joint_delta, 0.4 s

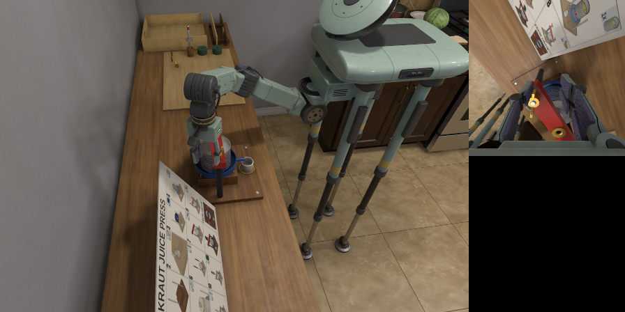R joints -5 120 -79 54 -69 116 6, 683 340 236, -1 -1 -100, 88 -48 -1, 49. Torso joints 611. Base. Camera 706 1000 907, -11 -69 -71, -99 15 1

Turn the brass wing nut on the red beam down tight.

R497501497495494498495499 B500500500
